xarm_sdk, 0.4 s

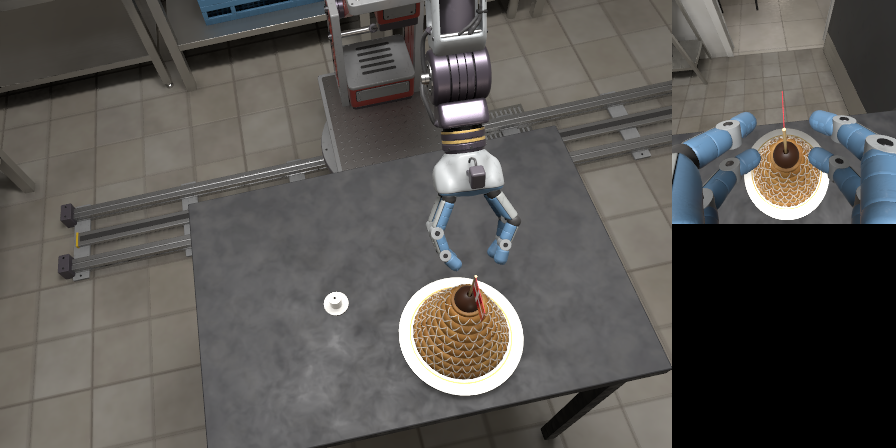R 873 -59 296, 75 -6 -66, -8 -100 0, 45, tips 18 -31 146, 18 30 146, -18 30 146, -18 -30 146. Camera 1222 -245 1075, -49 0 -87, 18 98 -10
arm.set_servo_cartesian([873.2, -59.4, 296.4, -179.6, -48.6, -4.9])
arm.set_gripper_position(300)
arm.move_thumb(18.5, -30.8, 146.3)
arm.move_index(18.4, 29.8, 146.4)
arm.move_middle(-18.4, 30.1, 146.5)
arm.move_ring(-18.4, -30.1, 146.4)

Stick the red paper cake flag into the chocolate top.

arm.set_servo_cartesian([810.7, -54.0, 334.0, -179.6, -48.4, -5.1])
arm.set_gripper_position(335)
arm.move_thumb(18.5, -33.1, 146.3)
arm.move_index(18.4, 32.7, 146.4)
arm.move_middle(-18.4, 33.2, 146.4)
arm.move_ring(-18.4, -33.2, 146.4)
